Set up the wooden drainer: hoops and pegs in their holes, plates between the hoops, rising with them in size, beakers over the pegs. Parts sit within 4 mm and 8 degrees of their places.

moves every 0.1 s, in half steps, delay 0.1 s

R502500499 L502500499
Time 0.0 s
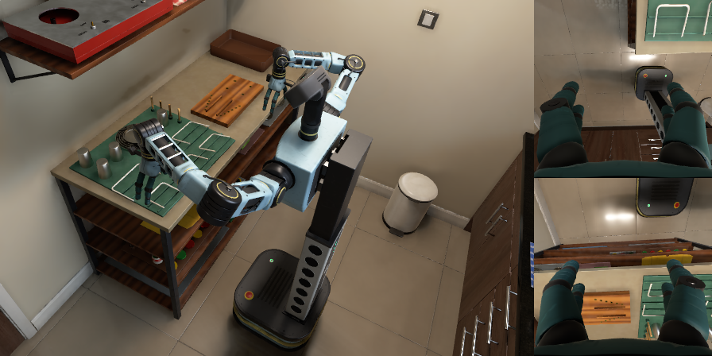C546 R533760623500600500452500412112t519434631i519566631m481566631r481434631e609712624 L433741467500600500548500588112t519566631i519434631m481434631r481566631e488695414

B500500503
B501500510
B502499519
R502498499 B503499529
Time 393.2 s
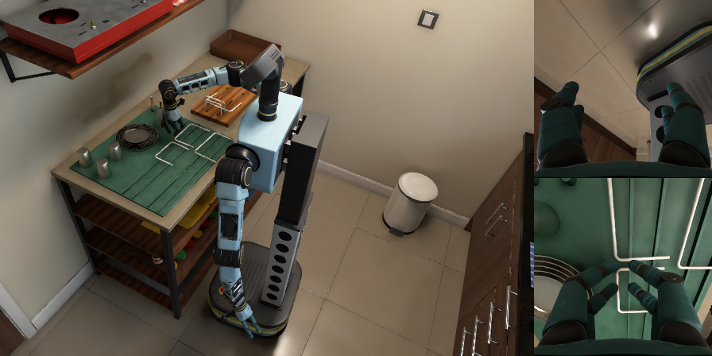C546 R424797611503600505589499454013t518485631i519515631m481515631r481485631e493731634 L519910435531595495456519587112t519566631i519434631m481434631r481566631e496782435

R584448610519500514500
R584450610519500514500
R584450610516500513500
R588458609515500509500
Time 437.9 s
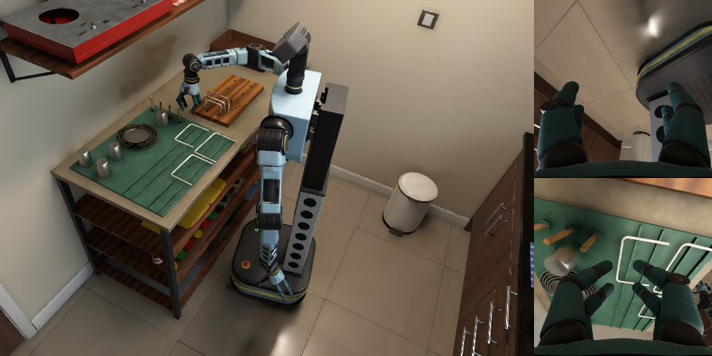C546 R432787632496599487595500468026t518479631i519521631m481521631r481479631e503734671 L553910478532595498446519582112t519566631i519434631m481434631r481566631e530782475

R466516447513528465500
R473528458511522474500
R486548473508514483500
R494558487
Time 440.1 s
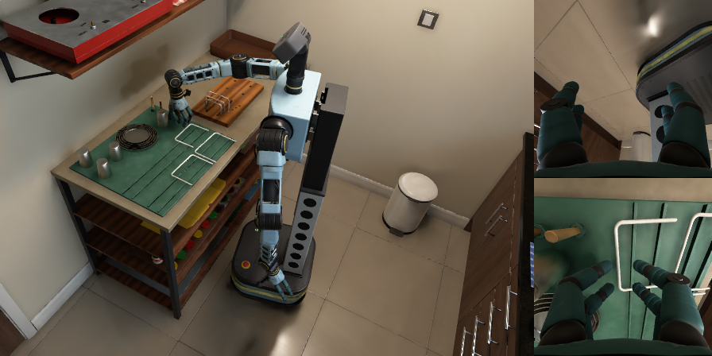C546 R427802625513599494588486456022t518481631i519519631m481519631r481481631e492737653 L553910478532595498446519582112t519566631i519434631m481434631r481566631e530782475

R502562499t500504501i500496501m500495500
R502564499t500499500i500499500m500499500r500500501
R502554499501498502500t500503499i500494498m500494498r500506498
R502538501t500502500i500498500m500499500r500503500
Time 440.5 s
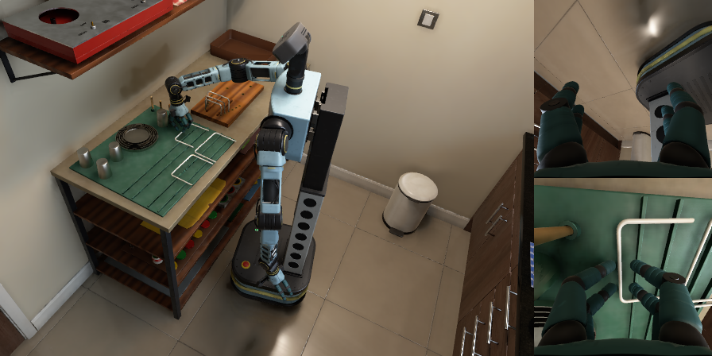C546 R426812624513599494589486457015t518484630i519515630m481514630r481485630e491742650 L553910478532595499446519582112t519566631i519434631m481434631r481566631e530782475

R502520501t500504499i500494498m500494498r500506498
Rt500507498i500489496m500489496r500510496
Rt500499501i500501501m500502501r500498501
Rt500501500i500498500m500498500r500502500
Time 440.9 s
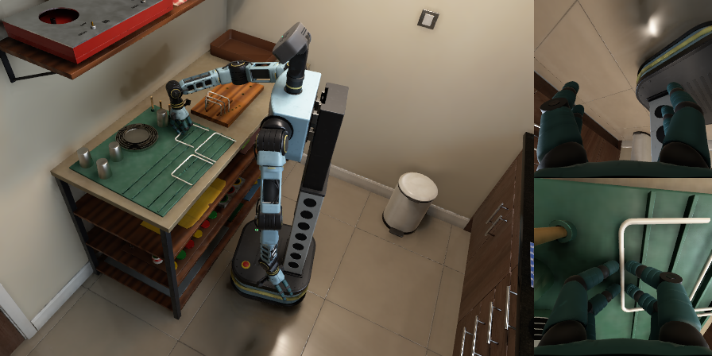C546 R426813624513599494589486457007t518487630i519510629m481510629r481489629e491743649 L553910478532595498446519582112t519566631i519434631m481434631r481566631e530782475

Rt500497502i500506503m500507503r500495503
Rm500504502r500497502
Rt500504500i500498501m500498501r500502501
Rt500505500i500495500r500505500
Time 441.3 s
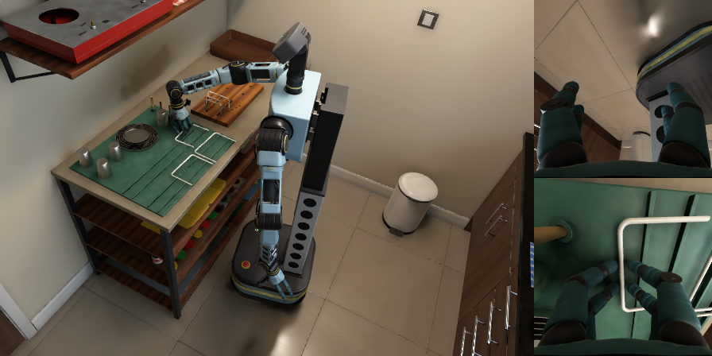C546 R426813624513599494589486457008t518488631i519512631m481512631r481488631e491743649 L553910478532595499446519582112t519566631i519434631m481434631r481566631e530782475

Rt500505500i500494500m500495500r500506500
Rt500505500i500495500m500495500r500505500
Rt500502499i500496499m500497499r500503499
Rt500506497i500490495m500490495r500510495
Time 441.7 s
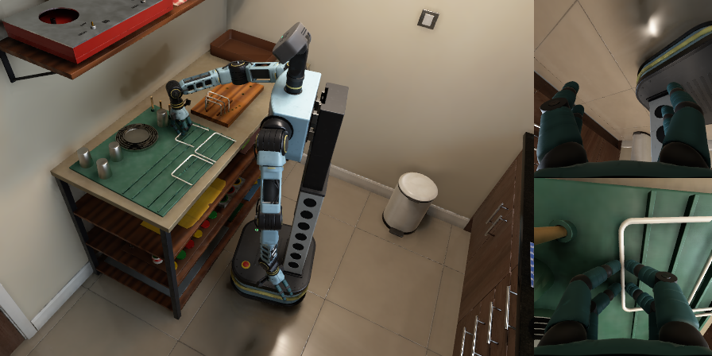C546 R426813624513599494589486457003t518491632i519510632m481510632r481490632e491743649 L553910478532595499446519582112t519566631i519434631m481434631r481566631e530782475

Rt500510494i500483490m500484491r500516491
Rt500511494i500482490m500483491r500517491
Ri500483491
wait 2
Rt500510496
R502498501
R502494501
R502488501
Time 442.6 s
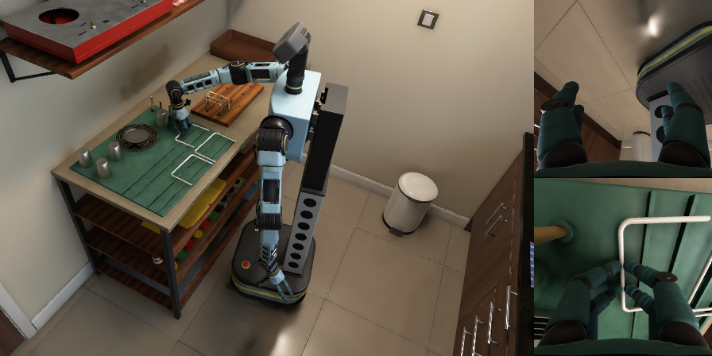C546 R426813624513599494589486457000t518491630i519508631m481508631r481492631e491743650 L553910478532595499446519582112t519566631i519434631m481434631r481566631e530782475

R502482501
R502476501
R502470501
R502468499
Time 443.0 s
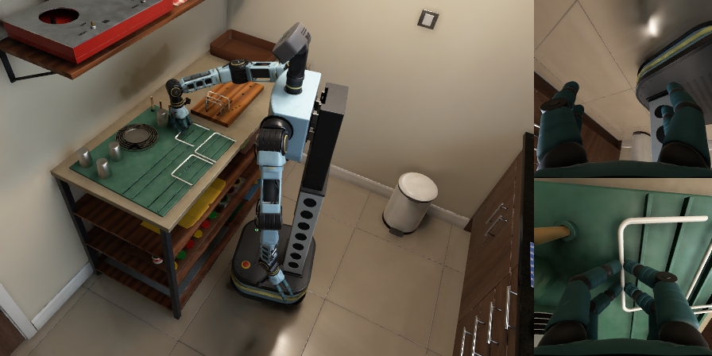C546 R426810625512599494589486457000t518491630i519508631m481508631r481492631e492741651 L553910478532595499446519582112t519566631i519434631m481434631r481566631e530782475

R502470499
R502476499
hold
hold
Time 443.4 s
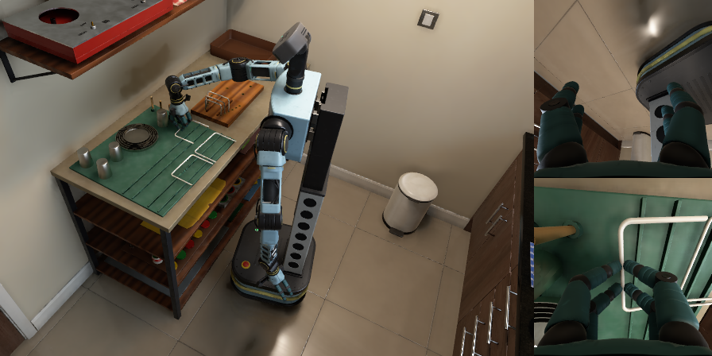C546 R426806624512599494589486457000t518491630i519508631m481508631r481492631e491740652 L553910478532595499446519582112t519566631i519434631m481434631r481566631e530782475

hold
R502498501
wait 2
R502472501
R502444501
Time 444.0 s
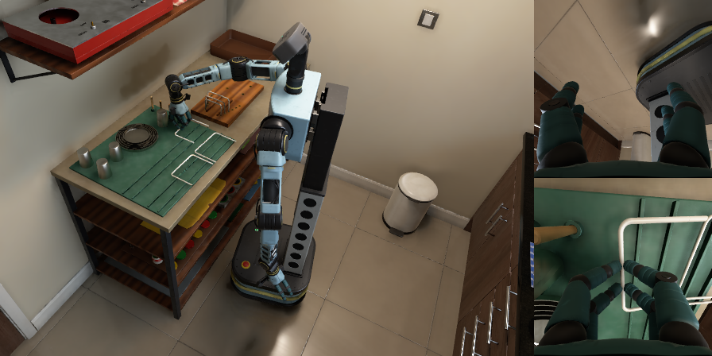C546 R426805624513599494589486457000t518491630i519508631m481508631r481492631e491739652 L553910478532595499446519582112t519566631i519434631m481434631r481566631e530782475

R506418507498496501500
R512406511497492503500
R520418526493480506500
R528434540491470511500
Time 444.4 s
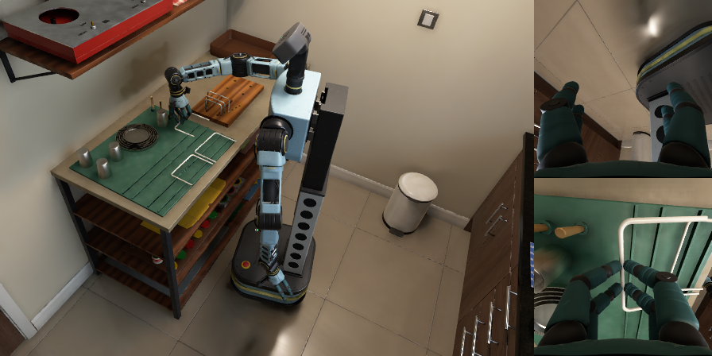C546 R427793626511599494591487460000t518491630i519508631m481508631r481492631e493734658 L553910478532595499446519582112t519566631i519434631m481434631r481566631e530782475

R535450550487462512500
R539458555485458515500
R539462557485456515500
R539464557485454515500
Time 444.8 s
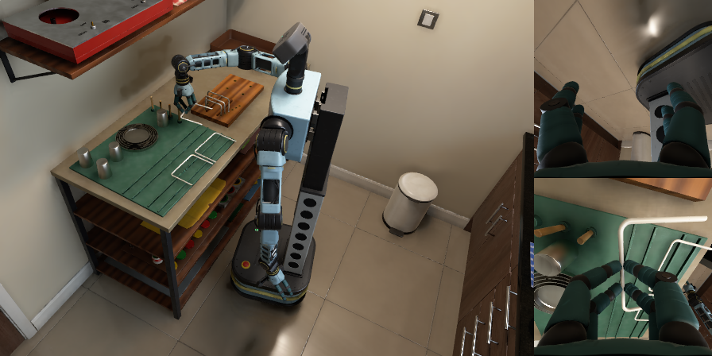C546 R432784633506599489598492481000t518491630i519508631m481508631r481492631e502732670 L553910478532595498446519582112t519566631i519434631m481434631r481566631e530782475

R539464557487454514500
R539464555485456515500
R539462555485456515500
R539462555485456515500
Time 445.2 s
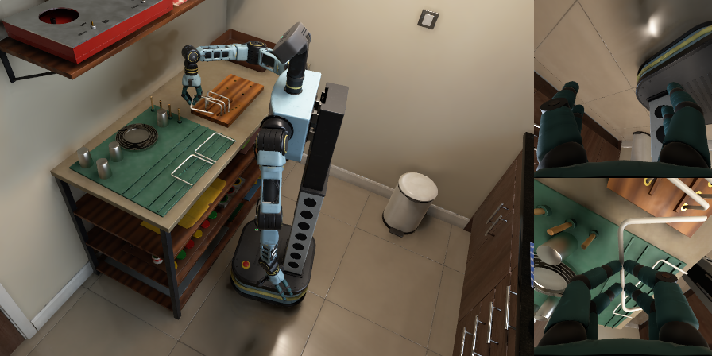C546 R439778644500598480599502510000t518491630i519508631m481508631r481492631e512731679 L553910478532595498446519582112t519566631i519434631m481434631r481566631e530782475

R539464557487456514500
R539464557487456514500
R539464557485456515500
R539464555485454515500
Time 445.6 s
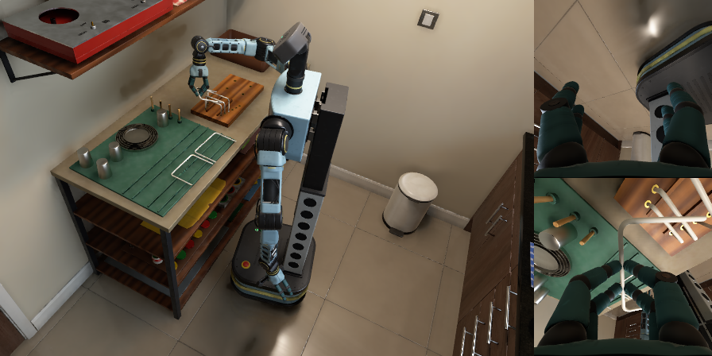C546 R446772653497596473593512534000t518491630i519508631m481508631r481492631e521729684 L553910478532595498446519582112t519566631i519434631m481434631r481566631e530782475

R537464556486456516500
R536466554486458516500
R536476552483464521500
R535490548478472525500
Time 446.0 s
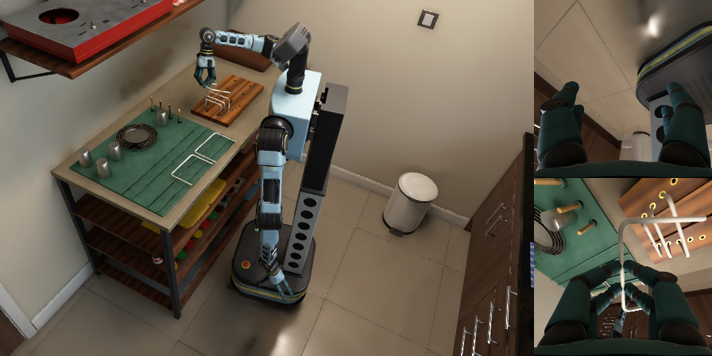C546 R451767661496594465582523552000t518491630i519508631m481508631r481492631e529728688 L553910478532595498446519582112t519566631i519434631m481434631r481566631e530782475

R532502545473482529500
R531508543470488532500
R529512542466492535500
R528514540466492535500
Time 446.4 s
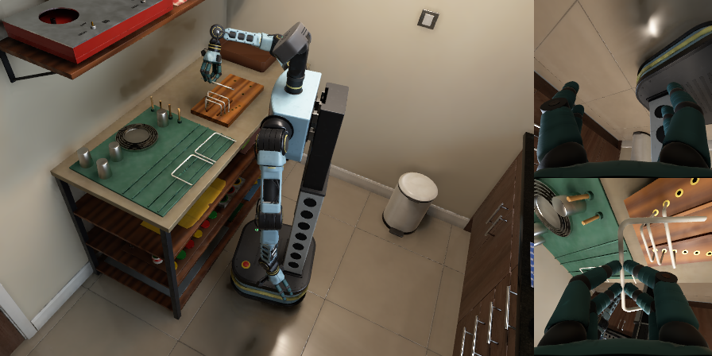C546 R456767669483584448569548555000t518491630i519508631m481508631r481492631e541728691 L553910478532595498446519582112t519566631i519434631m481434631r481566631e530782475

R528516540466492535500
R528516540466492535500
R528516540466494535500
R528516540466494535500
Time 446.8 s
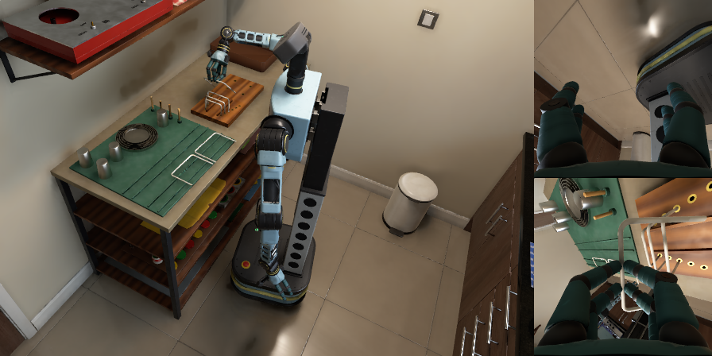C546 R460769674472570434556568547000t518491630i519508631m481508631r481492631e550728692 L553910478532595498446519582112t519566631i519434631m481434631r481566631e530782475

R528516540467494537500
R528518540467494537500
R528518540466492535500
R527518538466492535500
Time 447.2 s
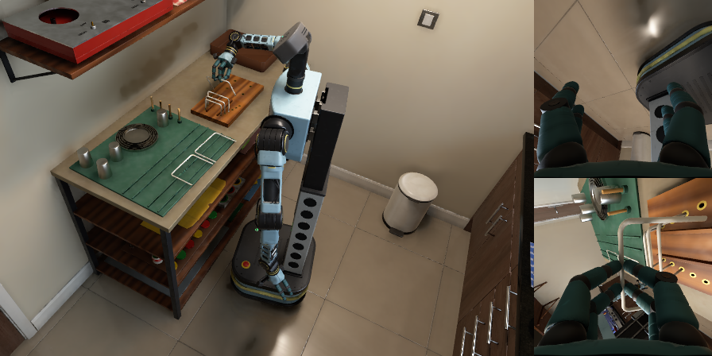C546 R464772681463549421539585534000t518491630i519508631m481508631r481492631e552730691 L553910478532595498446519582112t519566631i519434631m481434631r481566631e530782475

R525518537466492535500
R524520533468492534500
R519526522473494529500
R511532509479496523500
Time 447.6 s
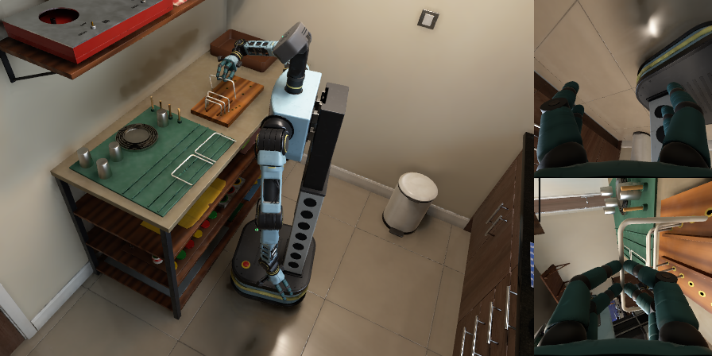C546 R468775687459525412520596518000t518491630i519508631m481508631r481492631e547737690 L553910478532595498446519582112t519566631i519434631m481434631r481566631e530782475

R502540491
R494544481493498506500
R493538477
R494528481e488508495
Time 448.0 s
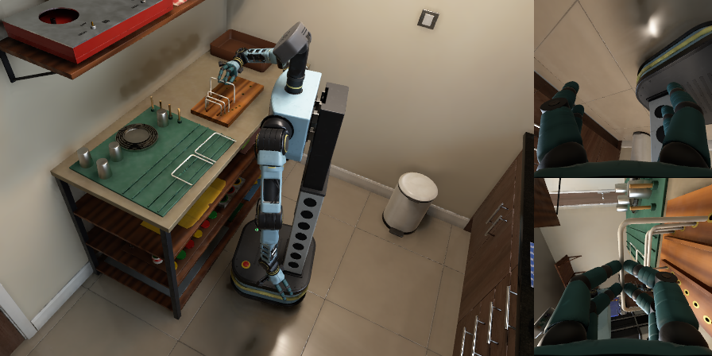C546 R468782686459515410512599511000t518491630i519508631m481508631r481492631e543743688 L553910478532595498446519582112t519566631i519434631m481434631r481566631e530782475

hold
hold
hold
hold
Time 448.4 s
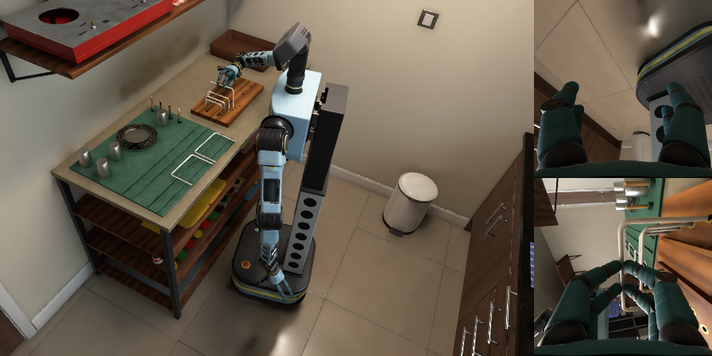C546 R468784685459515410512599511000t518491630i519508631m481508631r481492631e542743688 L553910478532595498446519582112t519566631i519434631m481434631r481566631e530782475

hold
hold
hold
R501498496
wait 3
